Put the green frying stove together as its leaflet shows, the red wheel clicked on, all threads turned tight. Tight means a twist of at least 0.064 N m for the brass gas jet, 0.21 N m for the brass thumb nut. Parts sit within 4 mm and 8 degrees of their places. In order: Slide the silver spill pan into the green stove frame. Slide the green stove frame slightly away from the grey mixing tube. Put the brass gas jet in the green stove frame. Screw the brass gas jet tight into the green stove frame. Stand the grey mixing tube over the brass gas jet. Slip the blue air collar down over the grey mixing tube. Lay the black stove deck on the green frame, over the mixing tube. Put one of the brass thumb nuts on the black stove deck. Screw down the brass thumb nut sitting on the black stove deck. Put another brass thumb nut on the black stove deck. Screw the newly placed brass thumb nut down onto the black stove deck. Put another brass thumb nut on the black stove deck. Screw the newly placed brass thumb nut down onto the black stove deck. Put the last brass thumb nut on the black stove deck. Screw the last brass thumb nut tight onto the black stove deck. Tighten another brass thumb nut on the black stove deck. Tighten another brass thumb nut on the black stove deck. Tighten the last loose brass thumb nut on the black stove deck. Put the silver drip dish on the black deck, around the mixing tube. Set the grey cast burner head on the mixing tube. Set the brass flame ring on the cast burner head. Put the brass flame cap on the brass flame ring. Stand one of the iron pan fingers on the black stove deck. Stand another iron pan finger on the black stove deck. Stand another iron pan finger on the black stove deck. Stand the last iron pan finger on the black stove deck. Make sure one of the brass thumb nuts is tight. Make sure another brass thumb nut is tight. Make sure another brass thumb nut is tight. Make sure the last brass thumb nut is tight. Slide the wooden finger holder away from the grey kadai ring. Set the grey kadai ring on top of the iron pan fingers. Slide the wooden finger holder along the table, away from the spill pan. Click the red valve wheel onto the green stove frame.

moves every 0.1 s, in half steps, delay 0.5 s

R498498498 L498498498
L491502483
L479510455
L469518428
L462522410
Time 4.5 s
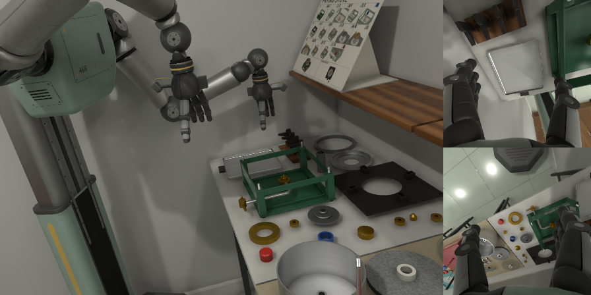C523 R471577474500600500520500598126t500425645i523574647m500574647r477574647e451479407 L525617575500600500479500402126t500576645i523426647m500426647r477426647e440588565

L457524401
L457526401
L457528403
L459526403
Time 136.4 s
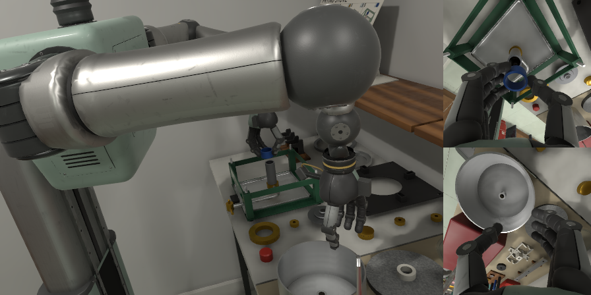C523 R544620398499600500563501577049t500465645i523532646m500533646r477533647e524519334 L519620509500600501582500443036t500525645i523481646m500472647r477480646e468525555

hold
Lt500495499
L498500500
L500514506
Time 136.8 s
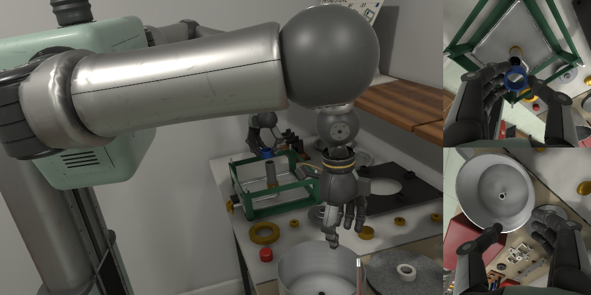C523 R544620398499600500563501577049t500465645i523532646m500533646r477533647e524519334 L519620509500600501582500443036t500525645i523480646m500472647r477479646e469525555

L503528512502500498500
L503530514
L503526512502500498500
L500514506
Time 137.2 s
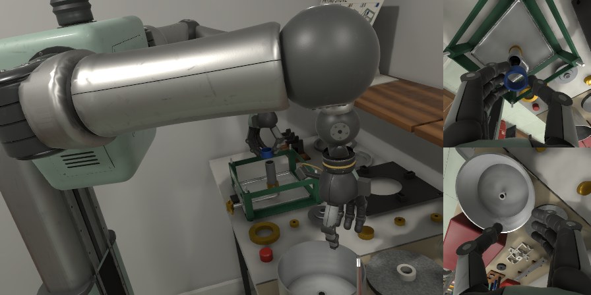C523 R544620398499600500563501577049t500465645i523532646m500533646r477533647e524519334 L519620509500600501582500443036t500526645i523480646m500472647r477479646e468525555

L498502502
hold
hold
hold
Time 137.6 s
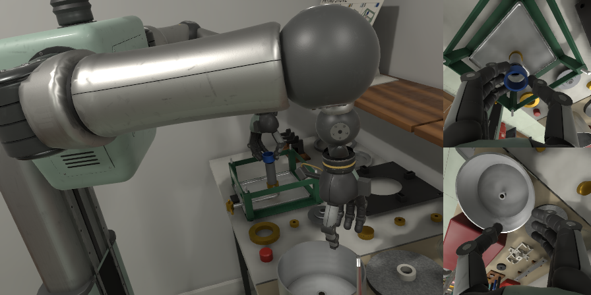C523 R544620398499600500563501577049t500465645i523532646m500533646r477533647e524519334 L520626512501600502582500443036t500526645i523480646m500472647r477479646e468526555

hold
L498500498
L498504498
L498506496
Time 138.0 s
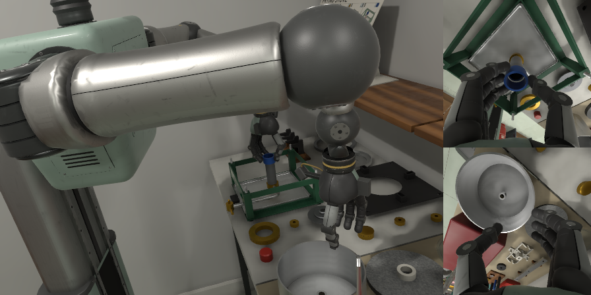C523 R544620398499600500563501577049t500465645i523532646m500533646r477533647e524519334 L520627512501600502582500443036t500526645i523480646m500472647r477479646e468527555

L498506496
L498506498
L498508498
L498508498
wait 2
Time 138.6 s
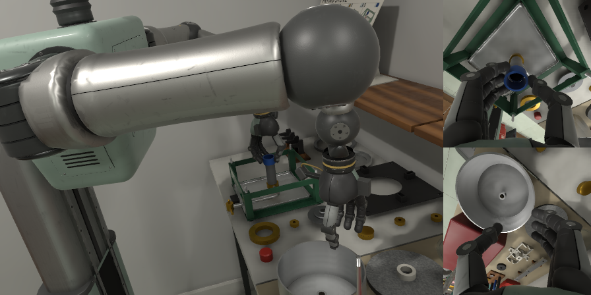C523 R544620398499600500563501577049t500465645i523532646m500533646r477533647e524519334 L520628512501600502582500443036t500526645i523480646m500472647r477479646e469527555

hold
L498512498
L498526498
L498530498
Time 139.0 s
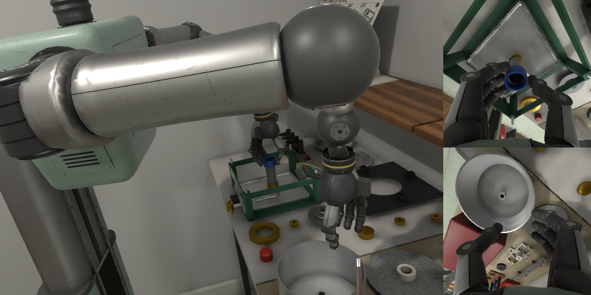C523 R544620398499600500563501577049t500465645i523532646m500533646r477533647e524519334 L520630512501600502582500443036t500526645i523480646m500472647r477479646e469527555

L498530496
L498530496
L498530498500498498500
L498528498e514504495
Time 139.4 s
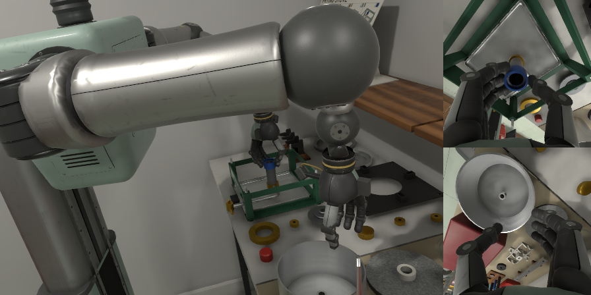C523 R544620398499600500563501577049t500465645i523532646m500533646r477533647e524519334 L520633512501600502582500443036t500526645i523480646m500472647r477479646e470528554

L498524498
L498512498
hold
L498498498
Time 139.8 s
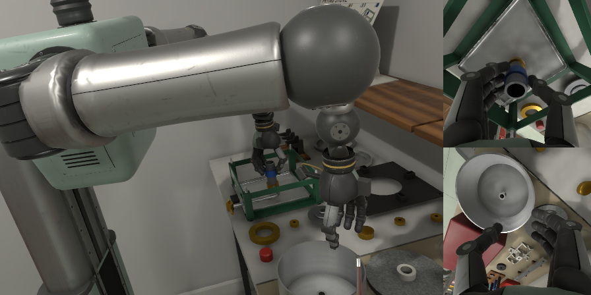C523 R544620398499600500563501577049t500465645i523532646m500533646r477533647e524519334 L520640512502600502583500444036t500526645i523480646m500472647r477479646e472530553

hold
hold
L498502498
L498504498
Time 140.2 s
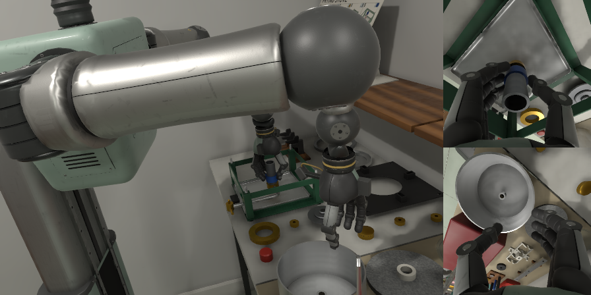C523 R544620398499600500563501577049t500465645i523532646m500533646r477533647e524519334 L520644512502600502583499444036t500526645i523480646m500472647r477479646e474531553

L498504498
L498504496
L498506496
L498506498
hold
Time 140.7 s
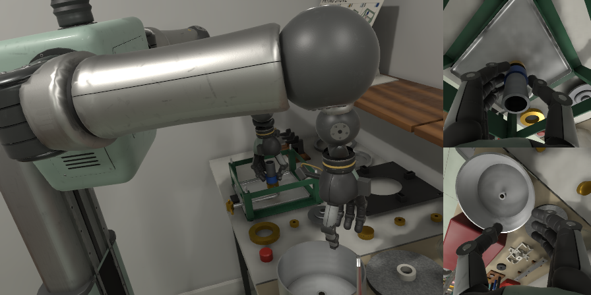C523 R544620398499600500563501577049t500465645i523532646m500533646r477533647e524519334 L520645512502600502583499444036t500526645i523480646m500472647r477479646e474531553

hold
hold
Lt500497499m500505499
Lt500501500m500501500
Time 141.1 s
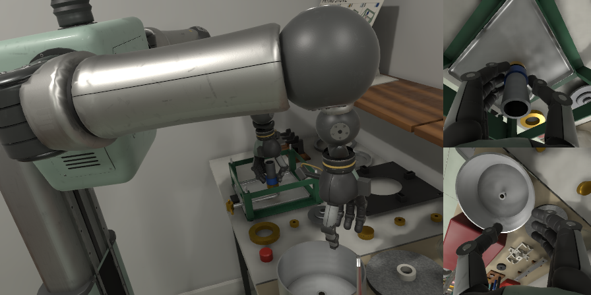C523 R544620398499600500563501577049t500465645i523532646m500533646r477533647e524520334 L520647512502600502583499444036t500526645i523480646m500472647r477479646e475532553

Li500499500m500499500r500499500
Lt500501500
Lt500501500i500498500m500499500r500498500
Lt500501500i500498500m500499500r500498500
Lt500505500i500494500m500495500r500494500
Lt500508500i500490501m500493500r500490501
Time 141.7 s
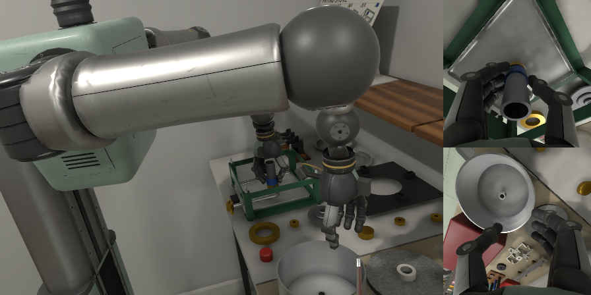C523 R544620398499600500563501577049t500465645i523532646m500533646r477533647e524520334 L520647512502600502583499444038t500527645i523480646m500472647r477479646e475532552

Li500490501
Lt500504499m500498499
Lm500501499r500497500
Li500498500
